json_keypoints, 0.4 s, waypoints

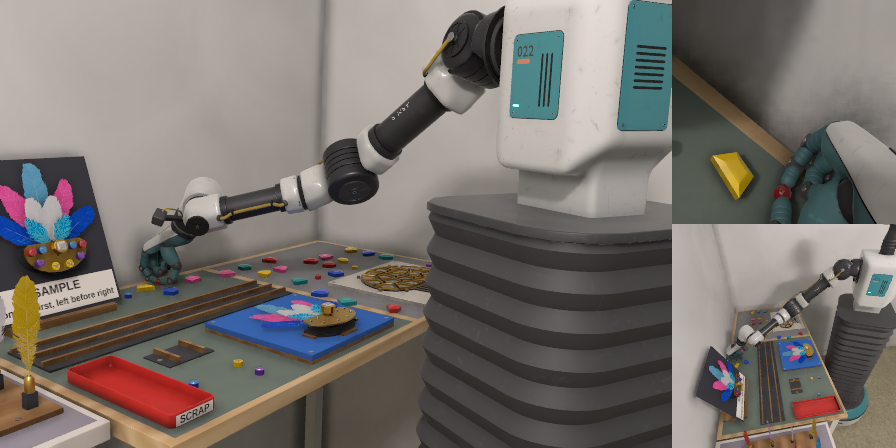R 382 -725 -4, 0 0 -100, 51 -86 0, 2, tips 18 34 105, 19 59 108, 6 43 71, -10 40 63, -21 40 57. Base. Camera 722 656 391, -47 -86 -18, -88 47 4
{"arm": {"points": [381.5, -724.8, 116.1, 376.0, -715.2, -4.0, 387.3, -734.3, -3.9], "thumb": [17.9, 33.8, 105.5], "index": [18.8, 58.6, 107.5], "middle": [6.4, 43.4, 71.0], "ring": [-9.6, 40.3, 63.0], "little": [-21.0, 39.6, 56.6]}, "base": [0.0, 0.0, 0.000]}

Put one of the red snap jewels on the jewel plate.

{"arm": {"points": [381.6, -725.0, 118.6, 376.6, -716.2, -1.4, 386.9, -733.7, -1.4], "thumb": [18.3, 36.5, 104.3], "index": [19.0, 55.2, 106.4], "middle": [6.5, 43.5, 65.9], "ring": [-9.6, 40.3, 59.0], "little": [-20.8, 40.4, 53.3]}, "base": [-0.1, 0.0, 0.000]}
